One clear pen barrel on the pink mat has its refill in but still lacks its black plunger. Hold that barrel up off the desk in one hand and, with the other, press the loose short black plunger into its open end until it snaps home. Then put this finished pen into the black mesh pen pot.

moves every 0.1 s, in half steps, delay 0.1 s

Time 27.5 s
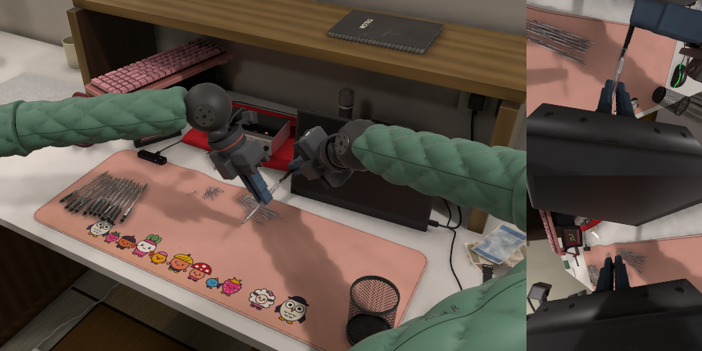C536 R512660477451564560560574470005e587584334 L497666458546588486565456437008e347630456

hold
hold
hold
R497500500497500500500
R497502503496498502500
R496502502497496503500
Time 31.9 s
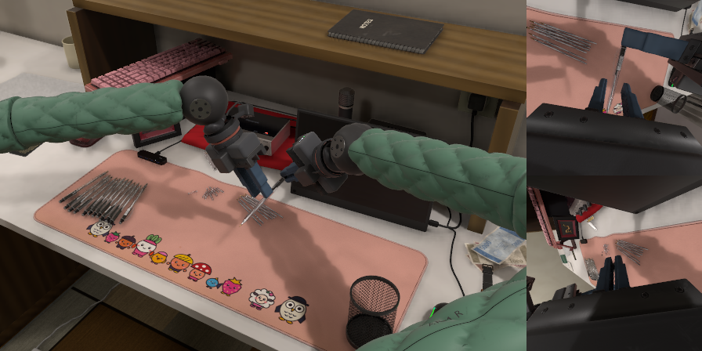C536 R508661473448565556561574472005e588587333 L494659459546588486565456438026e344627457

R508470470516488493500e517528465 L468442507
R511458454522482490500 L478460505
R514458444526478488500 L490484499
R514458444526478488500
R514460444526478488500
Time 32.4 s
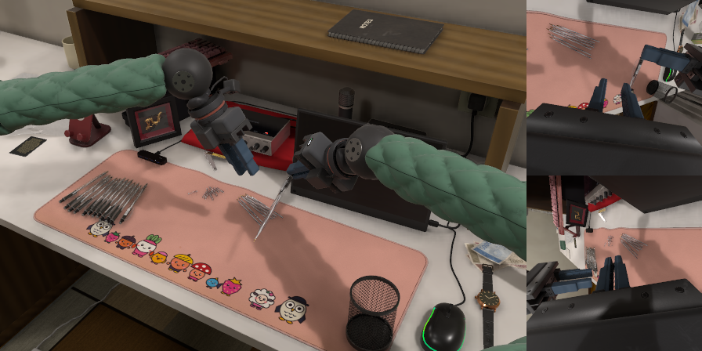C536 R511651461444558559571571498005e594597315 L490650460546588486565456438026e340623456

R514458441529476488500e517548431
R514460441529476488500e511540438
R512460439526476488500
R514460438526476488500 L497500500
R514462438526478488500
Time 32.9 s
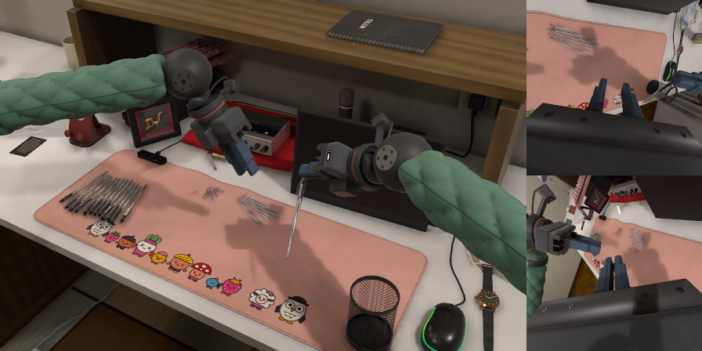C536 R516639445437549560575558532005e598611294 L489650460546588486565456438026e340623456

R514462438529478488500
R514462438529476488500 L497500497
R515462436526476488500
R515466436526476488500
R513466435527476487500
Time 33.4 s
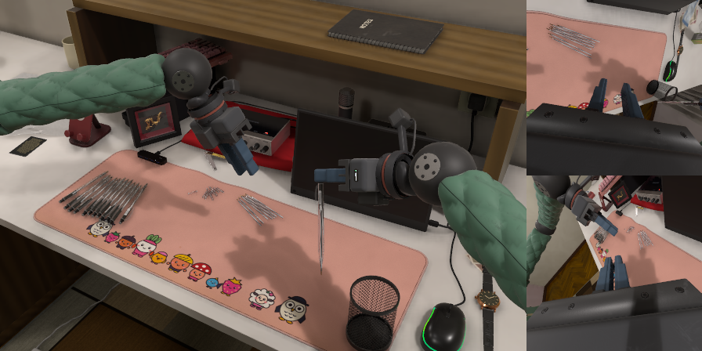C536 R521629428429541558571537560005e597627277 L489650460546588486565456438026e340623456

R513466435527476487500
R515466434528476489500
R516470435528478489500
R516476435526478488500e489538464
R512482439523480488500
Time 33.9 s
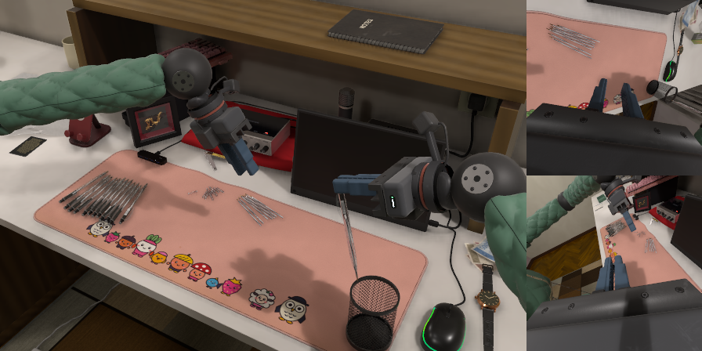C536 R526621410422535552558511581005e594641265 L489650460546588486565456438026e340623456

R509494455518484492500
R504504474511490496500
R499506489
R498502496501498498500
hold
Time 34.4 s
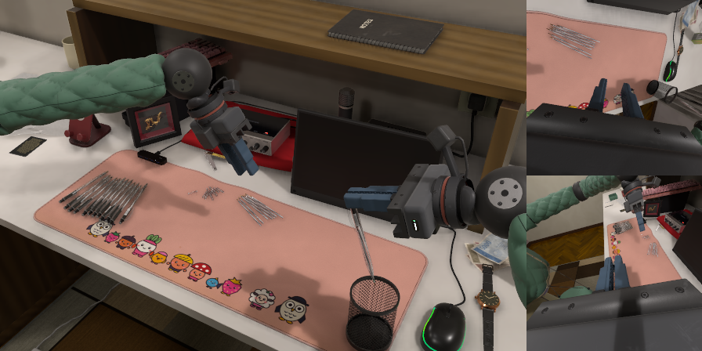C536 R527620403419534548551500586005e592647261 L489650460546588486565456438026e340623456

hold
R500512497
R501526496
R507544492
R511560491e492516482
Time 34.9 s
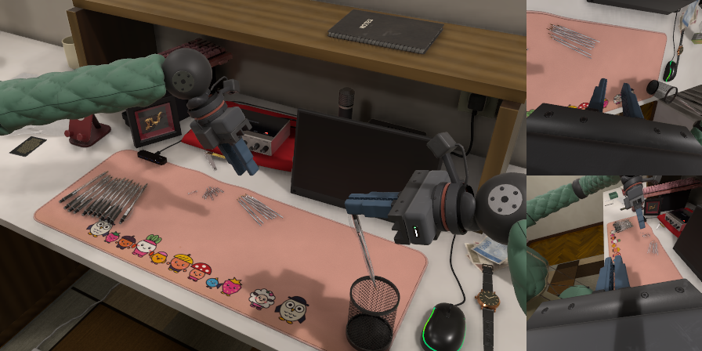C536 R528626403419534548551500586005e591650259 L489650460546588486565456438026e340623456

R511570491e491514477
R511574491
R512574489
R512568489
R508548494
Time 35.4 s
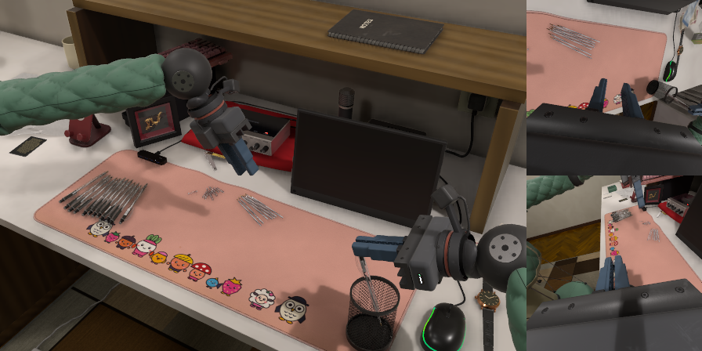C536 R532645400419534548551500586005e587657252 L489650460546588486565456438026e340623456

R504532495e500496497
R501518496
R500510497
R500506497
hold
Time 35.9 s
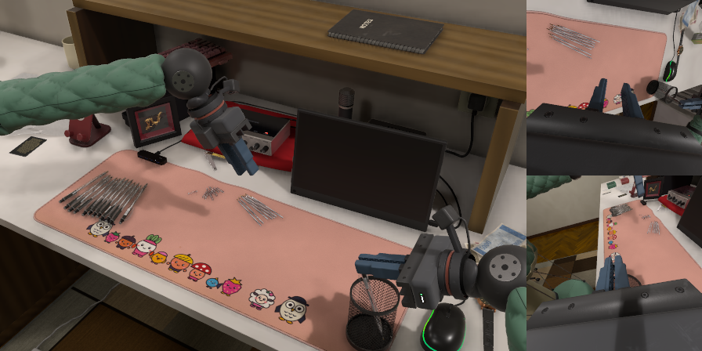C536 R533650400419534548551500586005e586658250 L489650460546588486565456438026e340623456

R498500499
hold
R498500499500500500517
hold
hold
hold
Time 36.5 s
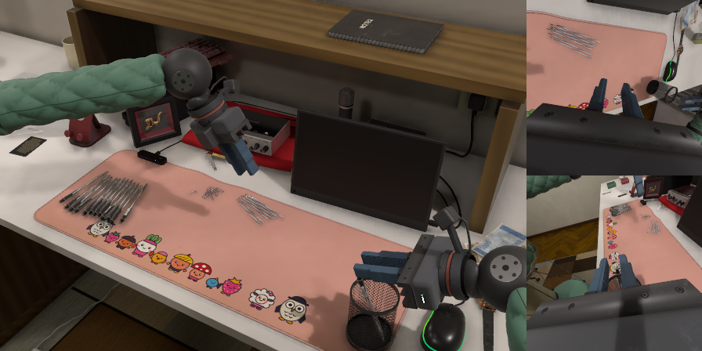C536 R533650400419534548551500586022e586658250 L489650460546588486565456438026e340623456

R498496499
R501484496
R505468494
R512444489e507488511
R516426487e509482511
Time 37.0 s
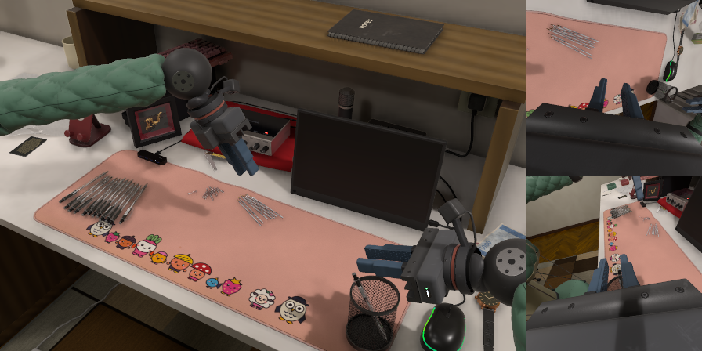C536 R535645399419534548551500586022e586658250 L489650460546588486565456438026e340623456

R512436489
R507458492
R502478494
hold
hold
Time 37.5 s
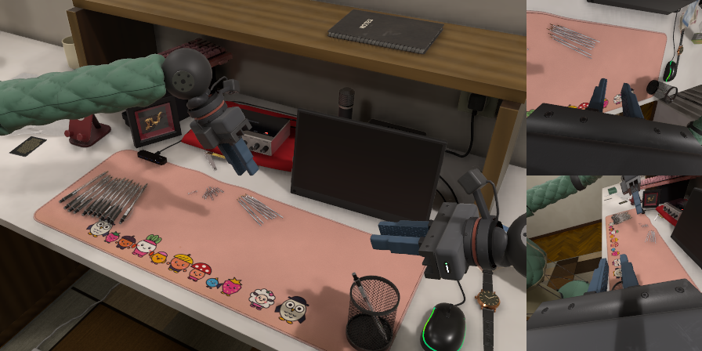C536 R538633397419534548551500586022e587657252 L489650460546588486565456438026e340623456

hold
hold
hold
hold
hold
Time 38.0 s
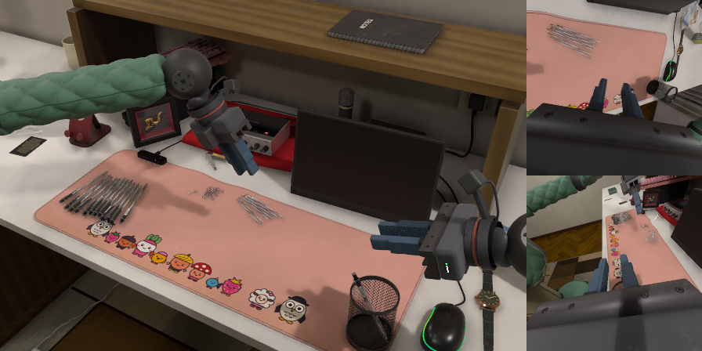C536 R538633397419534548551500586022e587657252 L489650460546588486565456438026e340623456

hold
hold
hold
hold
hold
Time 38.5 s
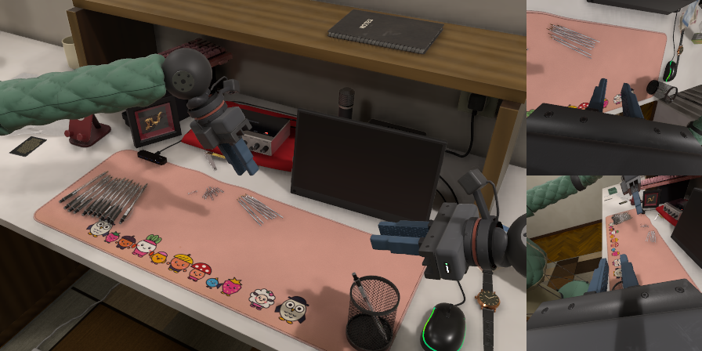C536 R538633397419534548551500586022e587657252 L489650460546588486565456438026e340623456

done
